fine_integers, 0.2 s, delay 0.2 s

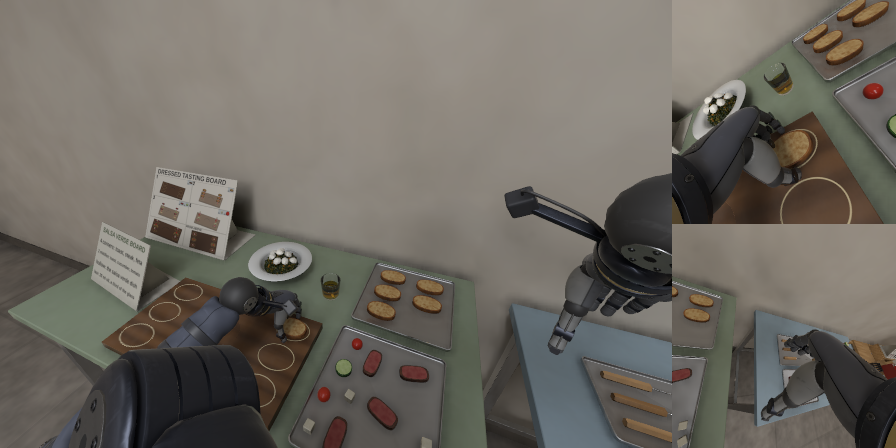R 505 58 328, 0 0 -100, 100 0 0, 96, tips 15 -12 123, 21 106 124, 4 106 125, -13 107 122, -28 104 102. L 307 504 38, 6 -12 -99, -86 -50 0, 42, tips 15 -7 124, 15 -86 125, 6 -44 69, -10 -41 60, -22 -41 55. Base. Camera 107 70 619, 54 67 -51, 78 -63 0
50513,5775,32839,-22212,-22205,25,9600,1495,-1205,12306,2111,10565,12424,395,10633,12532,-1254,10669,12163,-2815,10436,10223,30702,50446,3780,26589,-15252,1757,4221,1497,-737,12434,1503,-8553,12544,622,-4363,6913,-1029,-4137,6014,-2212,-4052,5542,0,0,0

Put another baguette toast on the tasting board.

50541,5779,32825,-22214,-22205,23,9600,1492,-1200,12307,2112,10562,12425,393,10631,12533,-1256,10665,12164,-2816,10434,10224,32690,49526,6145,26660,-15297,1792,4230,1505,-665,12430,1507,-8595,12543,622,-4360,7424,-1029,-4137,6414,-2094,-3903,5946,3,2,-1
